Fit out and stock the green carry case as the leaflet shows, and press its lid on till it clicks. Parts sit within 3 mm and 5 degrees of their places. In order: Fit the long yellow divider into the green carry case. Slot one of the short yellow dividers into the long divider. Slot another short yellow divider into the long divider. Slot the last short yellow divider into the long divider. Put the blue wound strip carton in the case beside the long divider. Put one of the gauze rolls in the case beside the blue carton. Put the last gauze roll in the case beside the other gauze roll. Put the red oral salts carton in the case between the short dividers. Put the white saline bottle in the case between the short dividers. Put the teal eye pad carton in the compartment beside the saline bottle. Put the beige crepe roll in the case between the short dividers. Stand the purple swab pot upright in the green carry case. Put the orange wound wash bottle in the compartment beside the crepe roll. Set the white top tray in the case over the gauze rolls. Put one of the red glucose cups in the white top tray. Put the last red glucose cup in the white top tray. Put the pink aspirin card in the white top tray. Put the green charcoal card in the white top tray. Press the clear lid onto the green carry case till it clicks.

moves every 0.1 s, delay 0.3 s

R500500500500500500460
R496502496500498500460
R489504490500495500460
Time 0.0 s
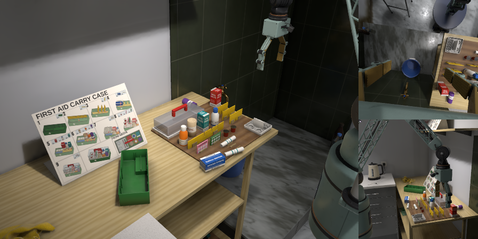C532 R618651630500600500428500431176e637488544

R478508480500489500460
R466512469500483500460
R457515461500479500460
R453516457500477500460
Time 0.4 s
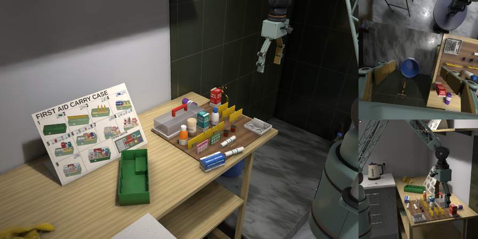C532 R615652627500600500431500427148e636488543

R453517456500476500460
R453517457499476501460
R452517456499476502460
R453517456498476502460
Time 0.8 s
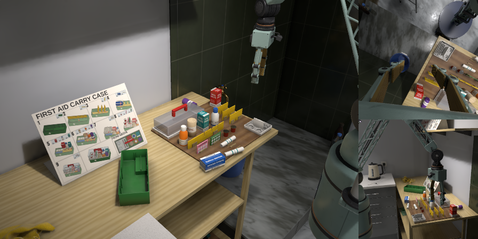C532 R597659610501600501458501409095e626486537

R453517456498476501460
R452517457498476501500
R452517456498476502500
R453517456498476502500
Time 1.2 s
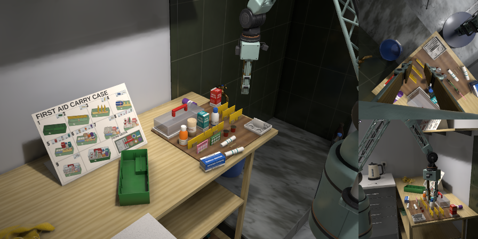C532 R577666591501600501493501400037e613486531

R453517456499476502500
R452517456499476502500
R453517457498476502500
R455518459498477502500
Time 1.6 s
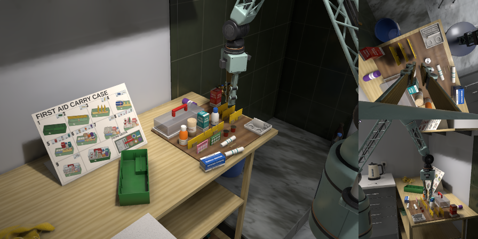C532 R560673574502600501524501403019e598488525

R461518464498480502500
R469517471498484502500
R480515481498490502500
R489514491
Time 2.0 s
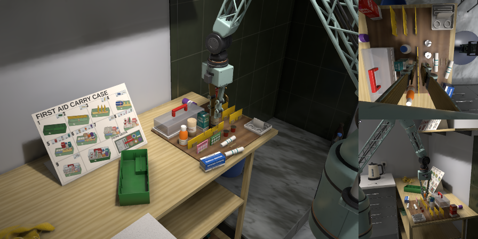C532 R540680556502600502556500417019e582493517

R497510498499499502500
R500506501
R500503500
R500502501
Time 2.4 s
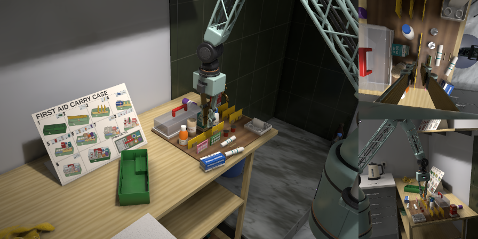C532 R531688547501600501569500428019e572497514

hold
hold
hold
hold
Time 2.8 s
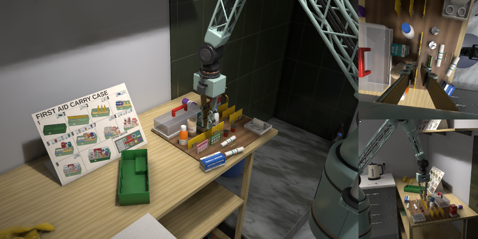C532 R531689547500600500569500428019e572498516

hold
R498506499
R496512498
R496519498
R498520499
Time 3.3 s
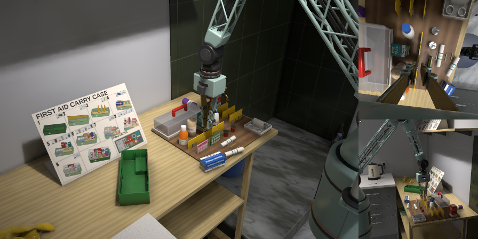C532 R531689547500600500569500428019e572498516

R499517500
R499511500500500501482
hold
R500502500500500500500
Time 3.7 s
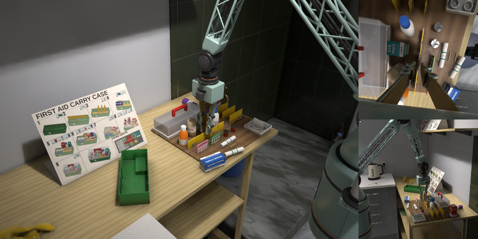C532 R529697546500600500569500428019e567503518

hold
hold
hold
R500498500
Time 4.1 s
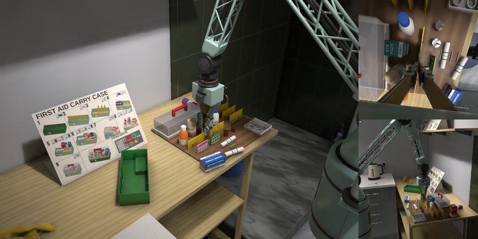C532 R529699546500600500569500428003e565505520

R500491500
R500480500
R500462500
R498448499500501500500
R493442492499507500500
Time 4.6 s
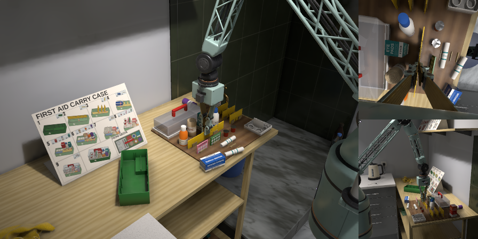C532 R529698546500600500569500428002e566504519

R484448485499514499500
R472463475499522499500
R464479468499528499500
R460492465499531499500
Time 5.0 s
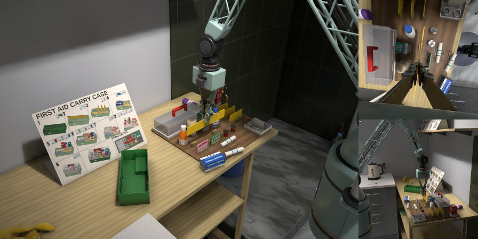C532 R528678545499600501566501425002e577492510

R460497464499532500500
R460501464499532501500
R460501464499532502500
R460501464499532502500
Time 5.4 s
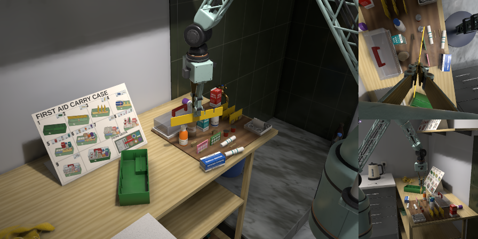C532 R515666533501600501532501405002e576488497

R461500464499532502500
R460501464499533502500
R459501463499534502500
R459501463499533502500
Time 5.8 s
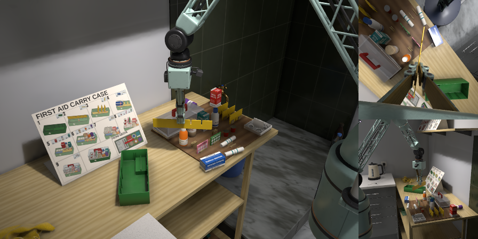C532 R498666517501600501485502401002e567491488

R459501463499533502500
R458501462499534502500
R457501461499534502500
R458507462499534502500
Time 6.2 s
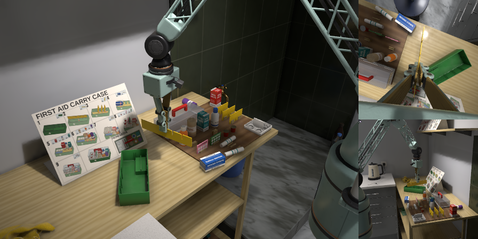C532 R481666502501600502439502420002e558495479

R459515463499533502500
R467525470499526502500
R479532481499516502500
R491530492499508503500
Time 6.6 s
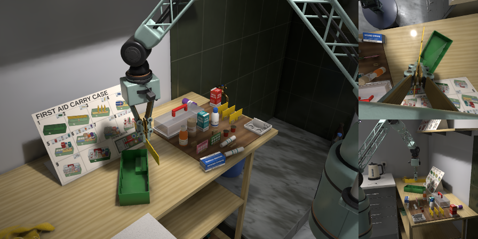C532 R464667485502600501408502461002e548502470

R497521497
R500512500
R501507501
R501504500499500500500
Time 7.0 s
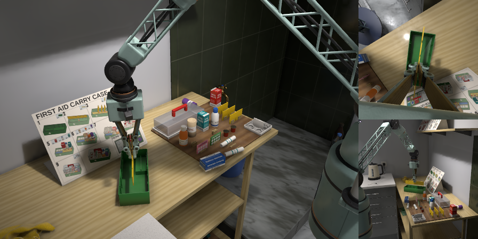C532 R454678476502600501401502487002e537512465

R500502500
hold
R500501500
hold
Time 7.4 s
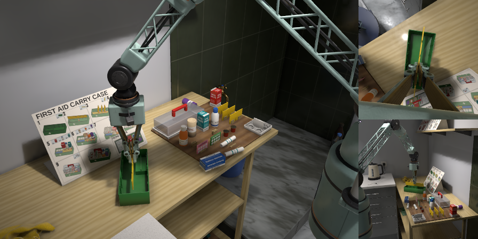C532 R454682476500600500401500488002e536514466

hold
hold
R501506499
R502512499
R502518499
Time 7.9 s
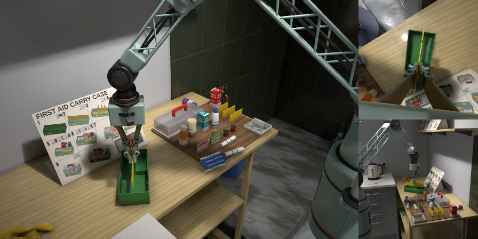C532 R454683476500600500401500488002e536514466

R501521500
R500527500
R500529500
R500524500
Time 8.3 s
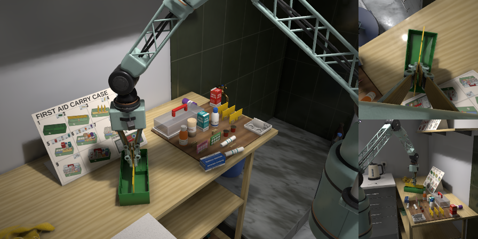C532 R454688476500600499401500488003e534516466

R501522500
R501522500
hold
hold
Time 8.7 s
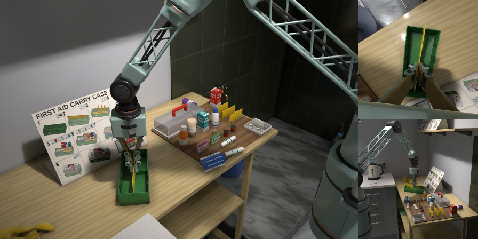C532 R454694476500600500401500488003e530521467

hold
R501503499
R501496499
R501486499
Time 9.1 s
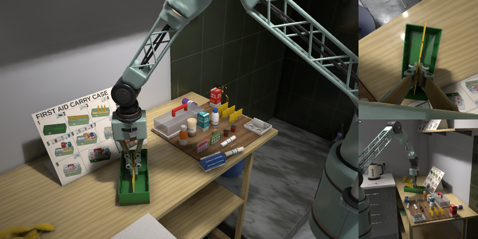C532 R454697476499600500401499488002e529522467

R500476500
R500473500
R500476500
R500481500
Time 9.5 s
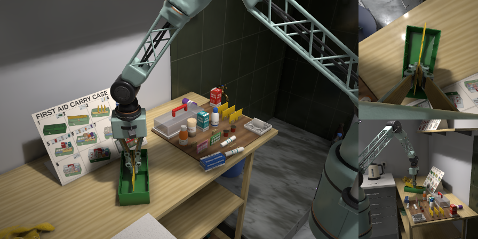C532 R454694476500600500401500488002e530521467

R500488500
R499494500
R499496500
R500497500
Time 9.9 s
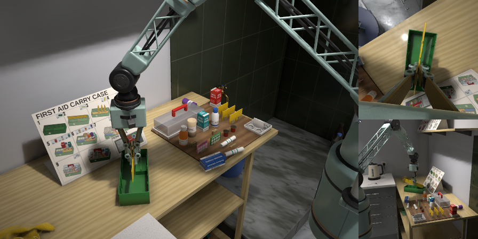C532 R454684476500600500401499488002e535515466

R500498500
hold
hold
hold
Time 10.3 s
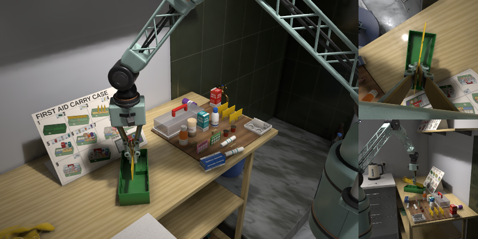C532 R454683476500600500401500488002e536514466

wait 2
R500501500502500500500
R500502501504500500500
R500504501506500501500
R500504501506500501500
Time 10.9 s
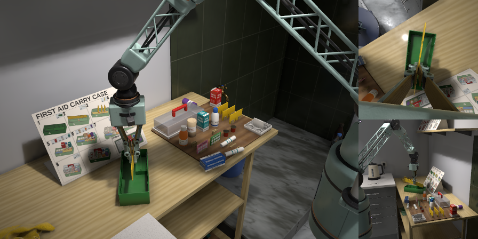C532 R454682476500600500401500488002e536513466

R500503500506500501500
R500503500506500500500
R500504500506500500500
R500504501506500501500
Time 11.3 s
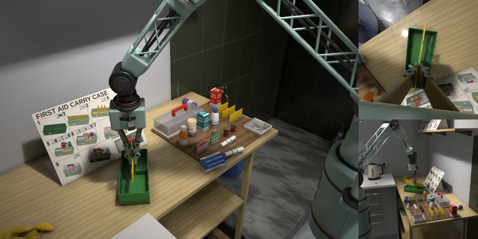C532 R454684476499600507401500488002e536514463

R500503501506500501500
R500503500506500501500
R499503500506500500500
R499503501505500500500
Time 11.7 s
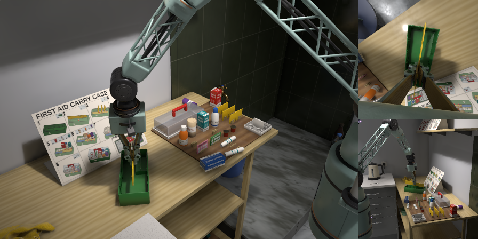C532 R454686476498599515401500488002e535514459

hold
R501502500
hold
R500501500
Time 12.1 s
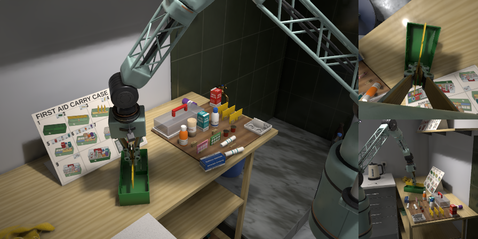C532 R454687477498598522401500488002e534515456

hold
hold
hold
hold
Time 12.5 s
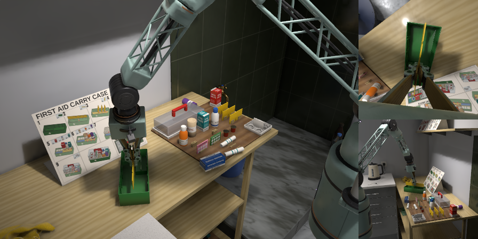C532 R454687477497597522401500488002e534516455

hold
R500506500
R500512500
R500518500
R500520500
R500525500
R500528500
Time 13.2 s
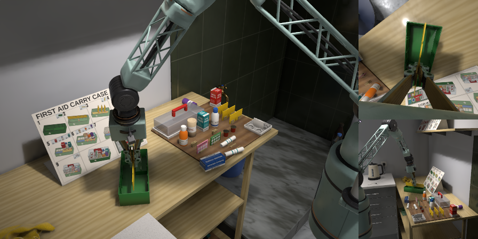C532 R454690477498598522401500488002e532517456

R500522500
R501514500
R501507500500500501500
hold
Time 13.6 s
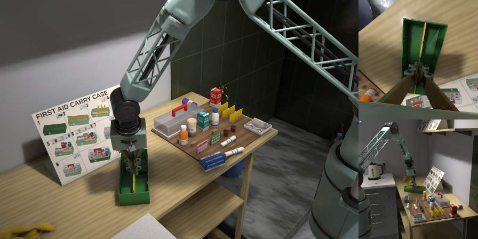C532 R454700477498598522401500488002e527524456

hold
hold
R500502500
R500503500500500500510
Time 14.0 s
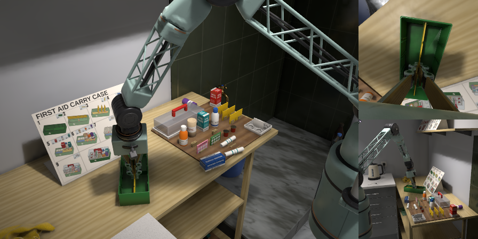C532 R454704477497597523401499488002e526526455

R500503500500500500506
hold
hold
R500498500
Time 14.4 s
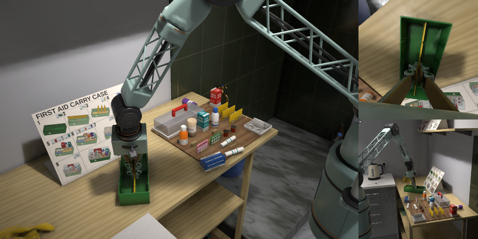C532 R454704477497597523401500488002e525526455

R500491498
R500482496
R501465496
R504452500500499500515
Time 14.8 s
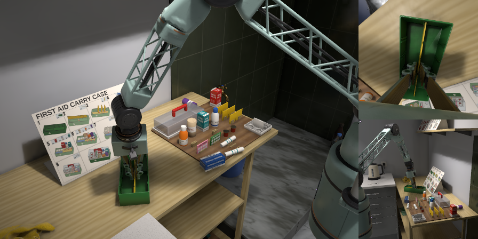C532 R454704477497597523401500488012e525526455

R512448509499494499500
R521455519498489499500
R532471531498483498500
R541484540498478498500
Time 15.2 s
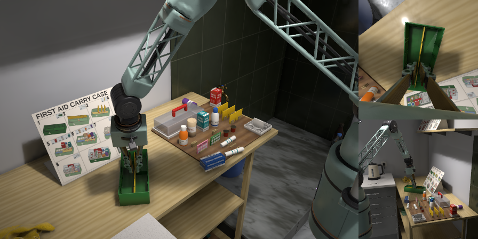C532 R455691476496597523401499487012e532517455

R545495543497476498500
R545498542497477498500
R542500540498478498500
R540500538499479497500
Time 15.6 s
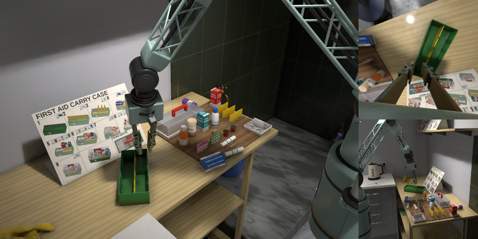C532 R465677485493598520405499468027e547502463

R538500536499480497500
R536500533499482497500
R535500533499482497500
R535500532500482497500
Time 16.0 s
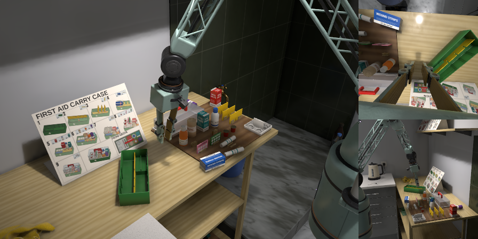C532 R485677505487598512425499434027e558495478

R535500533500481497500
R536500533500481497500
R537500535500480496500
R539500536500480496500
